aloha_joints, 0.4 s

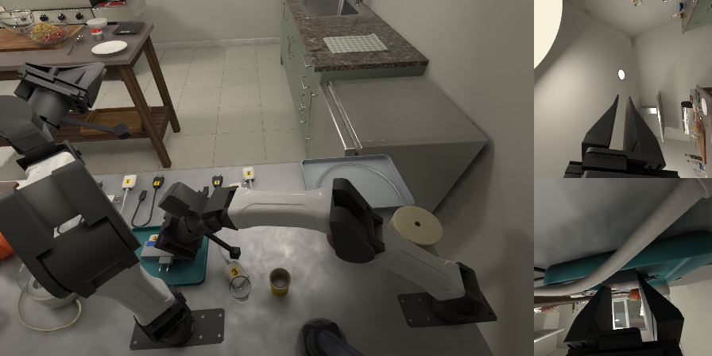R joints 72 61 44 32 83 -9, 241 311 20, 9 68 -73, -99 11 -2, 44. L joints -39 -4 119 -64 39 90, 444 409 409, 88 -29 39, 48 39 -79, 15. Camera -93 99 640, 67 -3 -74, -7 -100 -3
[-0.688, -0.065, 2.078, -1.110, 0.682, 1.575, 0.20, 1.262, 1.059, 0.776, 0.556, 1.452, -0.162, 0.58]

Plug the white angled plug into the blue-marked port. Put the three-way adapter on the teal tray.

[-0.688, -0.065, 2.077, -1.110, 0.682, 1.575, 0.20, 1.262, 1.059, 0.758, 0.566, 1.453, -0.162, 0.74]
